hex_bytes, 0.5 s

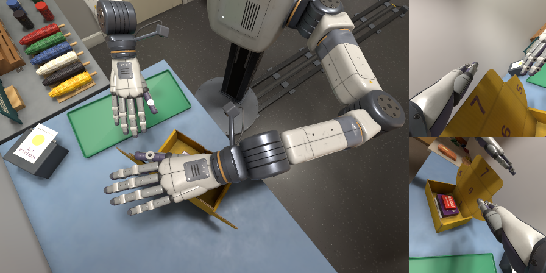R -152 543 298, 2 98 -18, 12 -18 -98, 30, tips 57 103 75, 26 143 98, 4 154 102, -18 145 97, -39 120 89. L -71 457 75, -50 86 -11, 84 51 18, 30, tips 56 -104 75, 27 -143 97, 4 -153 102, -17 -145 97, -40 -123 85. Base. Camera 1537, 5 93 36, 100 -5 0

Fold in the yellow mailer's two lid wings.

800800800800800800B357FC8057F18047F380A8008008008008008007F58227DD8669739538027F17E9B26800800800800800800800800800800800800800800800800800800
